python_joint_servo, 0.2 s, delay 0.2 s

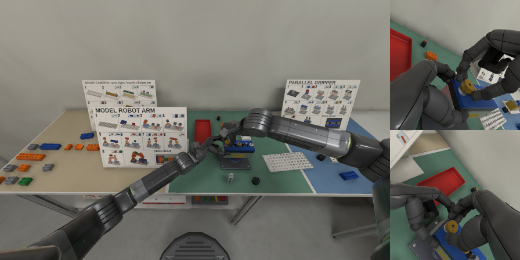R joints 74 48 -83 114 50 -66 52, 477 -145 992, 0 -1 -100, 95 32 -1, 24, tips 13 25 125, 24 64 126, 6 65 125, -10 42 56, -22 42 51. L joints 31 14 -58 86 26 -12 90, 477 -148 953, 0 -98 -21, -100 0 0, 53, tips 15 -12 124, 24 -80 125, 6 -80 126, -10 -42 56, -22 -42 51. Torso joints 375. Base. Head 0 45. Camera 74 -2 1469, 71 0 -71, 0 -100 0
right.servo_j([1.294, 0.842, -1.446, 1.982, 0.871, -1.148, 0.907])
right.gripper.move(0.024)
right.move_thumb(0.013, 0.025, 0.125)
right.move_index(0.024, 0.064, 0.126)
right.move_middle(0.006, 0.065, 0.125)
right.move_ring(-0.010, 0.042, 0.056)
right.move_little(-0.022, 0.042, 0.051)
left.servo_j([0.543, 0.245, -1.019, 1.507, 0.457, -0.211, 1.563])
left.gripper.move(0.053)
left.move_thumb(0.015, -0.012, 0.124)
left.move_index(0.024, -0.080, 0.125)
left.move_middle(0.006, -0.080, 0.126)
left.move_ring(-0.010, -0.042, 0.056)
left.move_little(-0.022, -0.042, 0.051)
torso.move(0.375)
base.move(0.000, 0.000, 0.000)
head.move(0.001, 0.784)

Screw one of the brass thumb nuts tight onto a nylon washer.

right.servo_j([1.350, 0.895, -1.500, 1.864, 1.264, -0.877, 0.233])
right.gripper.move(0.004)
right.move_thumb(0.015, 0.035, 0.123)
right.move_index(0.023, 0.055, 0.125)
right.move_middle(0.006, 0.059, 0.125)
right.move_ring(-0.010, 0.040, 0.066)
right.move_little(-0.021, 0.039, 0.060)
left.servo_j([0.543, 0.246, -1.021, 1.506, 0.458, -0.209, 1.564])
left.gripper.move(0.038)
left.move_thumb(0.016, -0.027, 0.122)
left.move_index(0.023, -0.071, 0.124)
left.move_middle(0.006, -0.073, 0.124)
left.move_little(-0.021, -0.042, 0.051)
base.move(0.000, 0.000, -0.001)
head.move(0.000, 0.784)
